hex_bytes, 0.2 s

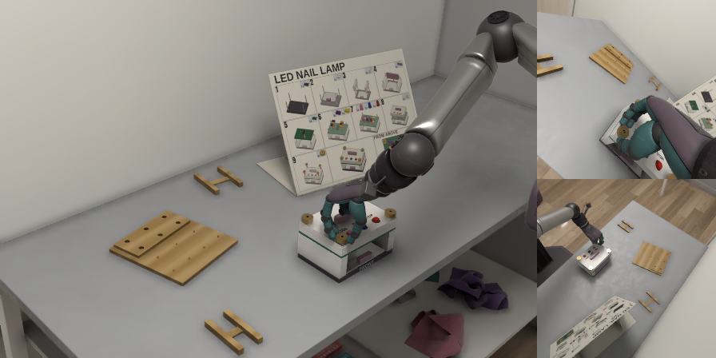R 172 779 1170, 0 100 0, -81 0 58, 22, tips 15 29 124, 24 64 125, 6 67 125, -9 41 57, -22 41 51. Base. Camera 891, 2 49 87, 100 -3 0

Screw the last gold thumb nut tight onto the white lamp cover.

7F77F57FD80F7FA30AC0E800800800800800800800800800800800800800800800800800800
